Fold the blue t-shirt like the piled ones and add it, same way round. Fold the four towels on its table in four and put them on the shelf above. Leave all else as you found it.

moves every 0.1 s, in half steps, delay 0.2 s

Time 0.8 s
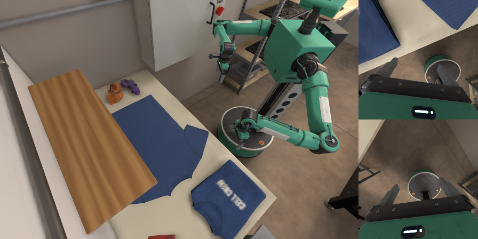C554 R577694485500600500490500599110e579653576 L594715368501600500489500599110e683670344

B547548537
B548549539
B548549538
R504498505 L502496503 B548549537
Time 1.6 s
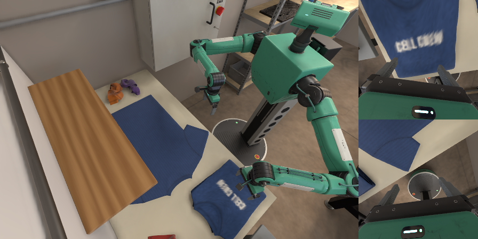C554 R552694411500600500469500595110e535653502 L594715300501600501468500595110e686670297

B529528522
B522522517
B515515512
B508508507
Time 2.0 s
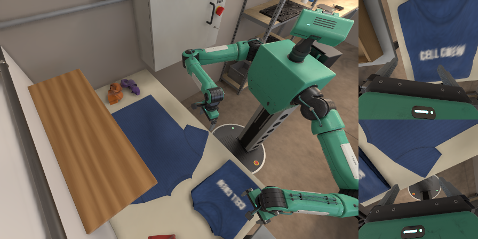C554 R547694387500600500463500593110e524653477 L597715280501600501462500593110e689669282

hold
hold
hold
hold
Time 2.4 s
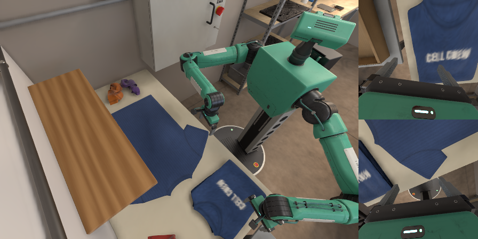C554 R547694384500600500461500592110e522653473 L598715277501600500461500592110e690669280

hold
L501498502
R505498504498502497500
R513500501496504491500
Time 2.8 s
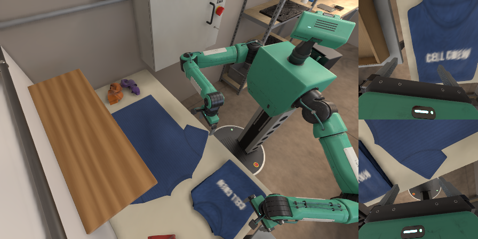C554 R547694383500600500461500592110e523653472 L598715276501600501461500592110e690670280

R519504496494508485500e501508504
R526506491491514477500e500508510
R533502488489518471500e501514514
R541498485487522462500e502522516
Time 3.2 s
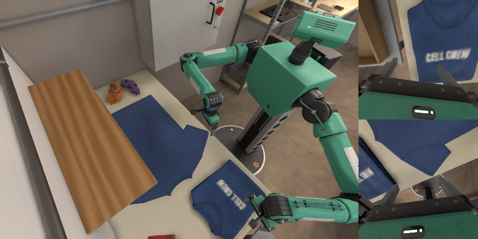C554 R550695383508600496466506594110e523654473 L598715277501600500461500592110e690670280

R545492480486526456500e503526518
R547486476485530449500e504530522
R546474472486536443500e504530526
R541464468486542436500e505532528
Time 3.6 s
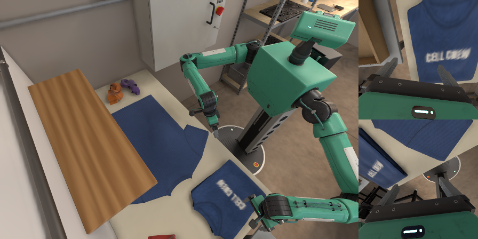C554 R560693378539590481491524597110e523660478 L598715277501600501461500592110e690670280

R530450463488548429500e506536533
R512436459491554423500e509540536
R491426457494558416500e511540539
R465420459494562410500e513540542
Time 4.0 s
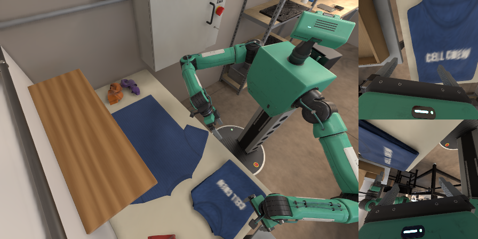C554 R566684369567560456538524590110e524667485 L598715277501600501461500592110e690670280

R433420462497564404500e516544545
R401424468501566396500e518544546
R367438480505568390500e521544546
R338458494507570387500e523542550
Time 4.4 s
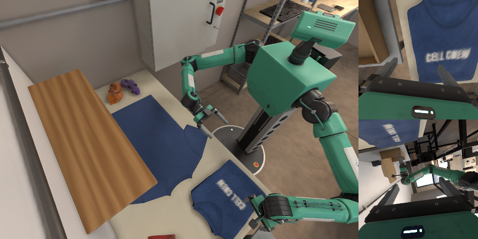C554 R556669361566517427575489566110e526672492 L598715277501600500461500592110e690670280

R315488513507570384500e526544550
R298522535508568381500e528542549
R287558560507570377500e529540551
R287590587505572378500
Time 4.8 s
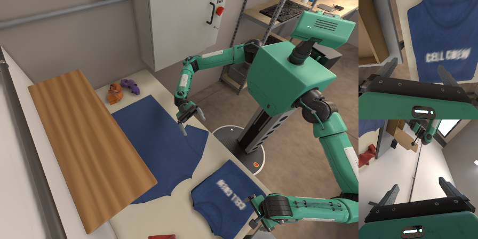C554 R514664362513483402553418521110e532682506 L598715277501600500461500592110e690670280

R293616617503574384500
R311632644502576393500e542546544
R334642669503578399500e545544542
R371638677503572409500e540536538
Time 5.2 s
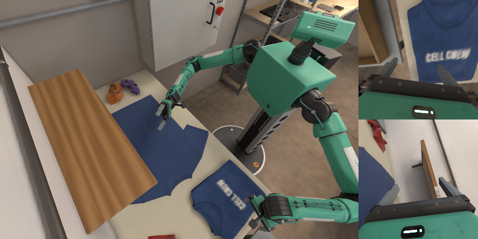C554 R475684381458497409486401509110e537688514 L598715277501600500461500592110e690670280

R409620674504564416500e530522535
R443592657504556423500e519506530
R469564641504552430500
R488544627504548438500
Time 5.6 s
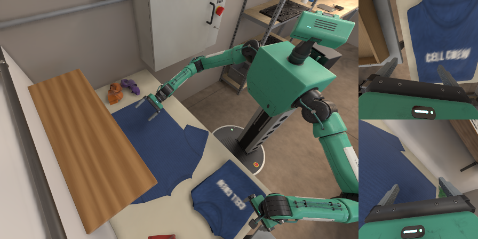C554 R449713421431543442432433530110e545694525 L598715277501600500461500592110e690670280

R504532615503542443500
R516522604503538446500
R525514596504536450500
R530506587504534455500
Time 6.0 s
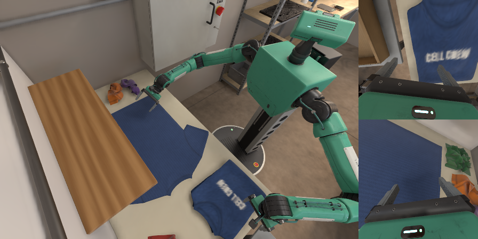C554 R448721443439570462423461550110e546691531 L598715277501600500461500592110e690669280

R535502576504528458500
R536496567504524460500e498488511
R535494559503522466500
R532492548505518472500
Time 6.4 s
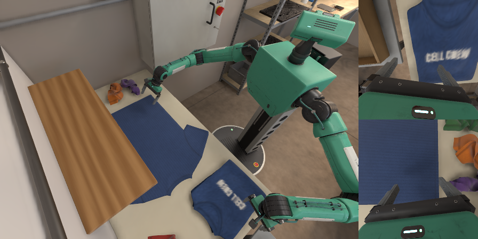C554 R455723460459588475427485567110e546687536 L598715277501600500461500592110e690669280

R529490541505514476500
R526490533503512480500
R520492525502510486500
R514494517500506490500
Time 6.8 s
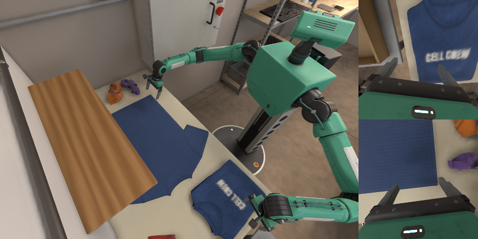C554 R462721471476595483435497576110e547684539 L598715277501600500461500592110e690670280

R509496509501502494500
R504498505
hold
hold
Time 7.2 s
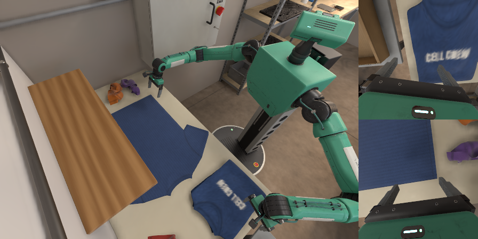C554 R464720473480597484437500578110e547683540 L598715277501600500461500592110e690670280

hold
hold
R503496500
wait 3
L486498539500496503500
L473498579498494504500
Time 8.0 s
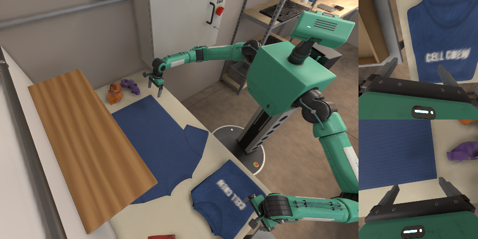C554 R464720473480597484437500578110e547683540 L598715277501600500461500592110e690670280

L466498596496492505500
L465498595496492505500
L466498593497492507500e450536509
L466498593497492507500e446526507
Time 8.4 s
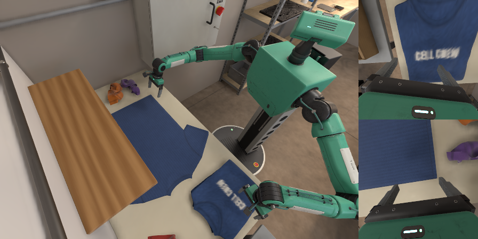C554 R464720473480597484437500578110e547683540 L592715292498600498457500590110e682678282

L466498593497492507500e439518504
L465500595497494507500e433516506
L465498592497494507500e430510506
L466498593499492506500e423506506
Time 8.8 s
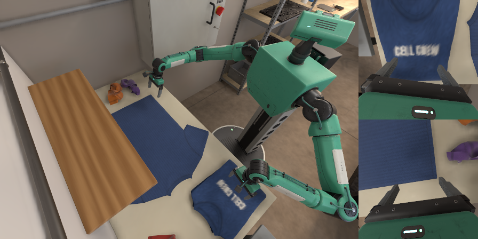C554 R464720473480597484437500578110e547683540 L585715310494600496452501588110e673682283

L467498591499492506500e421506510
R503496500 L467498591499492506494e416502514
L467500591496494505500e411496517
L466500593496496505485e405490519
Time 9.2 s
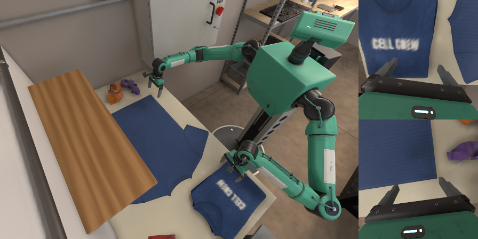C554 R464720473480597484437500578110e547683540 L576715332490599493446500584110e653683285

L466502593499496506500e406488523
L467506591499496506490e408488530
L467510591498498504500e405486536
L465512592498498504491e408492544
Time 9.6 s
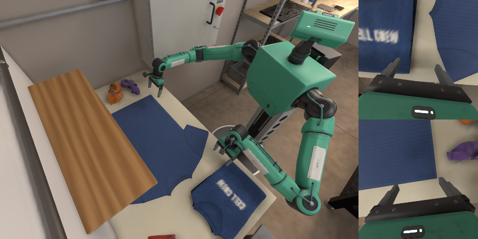C554 R464720473480597484437500578110e547683540 L568716352487599490443500582086e633681290

L465514592498496504500e410490550
L467516591498496504491e416498558
L467518588499498506500e428512564
L469520587499498506491e435522571
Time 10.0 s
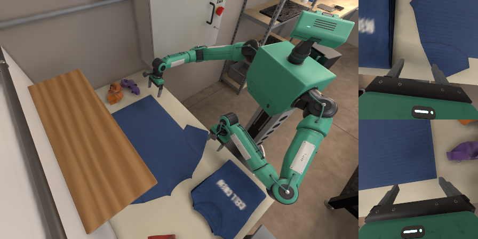C554 R464720473480597484437500578110e547683540 L560719371484598487441501581068e613679301

L467520588498496504500e431504572
L467522588498496504492e432488569
L466522586499498506500e441496572
L470522578499498506500e454510573
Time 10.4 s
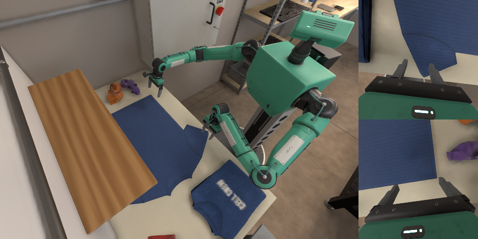C554 R464720473480597484437500578110e547683540 L552724390482597485439501579050e598680316

L484512549
L496502518
hold
hold
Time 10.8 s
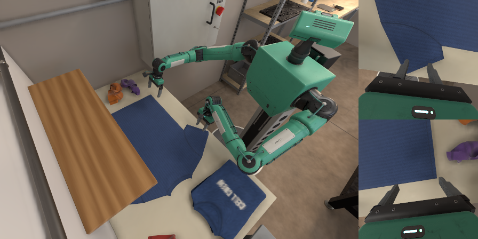C554 R464720473480597484437500578110e547683540 L547728403480597484438500578050e592682326

L503498498500500500500
L502498499
R496504505500500500483 L502500499500500500497
R488518514 L502502499
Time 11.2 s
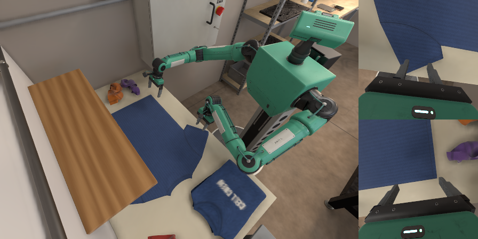C554 R464720473480597484437500578110e547683540 L547728403480597484438500578050e592682326

R482528520500502500472 L502506499
R482532523 L500510500
R484534519500500500481 L500516500500500500496
R487536517 L502520499
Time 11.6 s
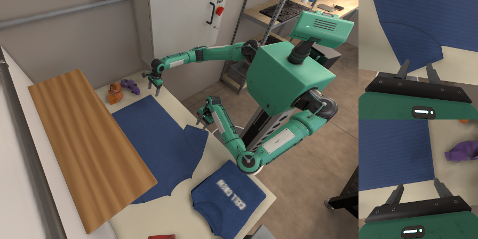C554 R461725476480597484438500578074e547684540 L547729403480597484438500578047e592683326

R489538513500500500486 L502524499
R493540510 L502528499
R496540505 L502534499
R498540504 L502538499
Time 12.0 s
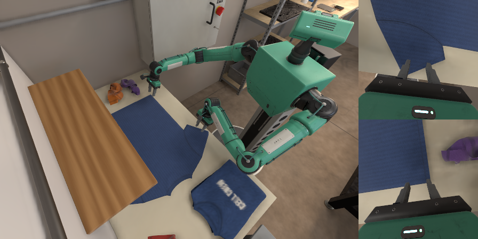C554 R458733480480597483438501578041e548686538 L546734403480597484438500578043e593685327

R501530504 L503532498
R503512500
L502502499
hold
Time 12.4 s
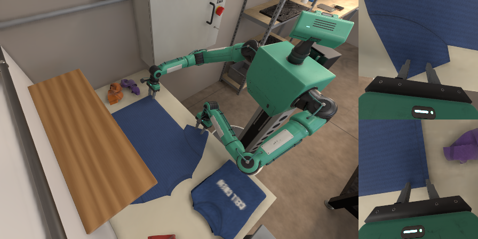C554 R457741481480597484438501578041e548688538 L546741403480597484438500578043e595688327

hold
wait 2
L504494499
R503496498
hold
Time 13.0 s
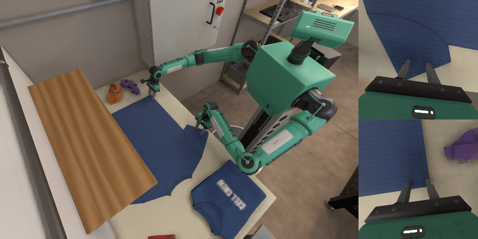C554 R457741481480597484438501578041e548688538 L546741403480597484438500578043e595688327

hold
R502496499
hold
R502500499 L502502499
R502502499 L502504499
R502504499 L500504497
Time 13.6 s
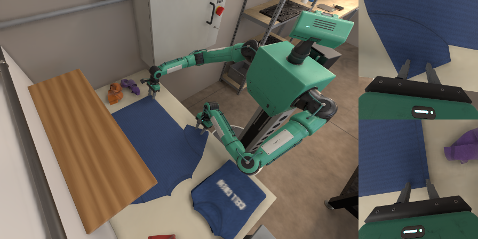C554 R457741480480597484438501578041e548689537 L546741403480597484438500578043e595688327

R502504499 L500502497
R500504497 L502504499
R500502497 L502504499
R500502497 L502504499
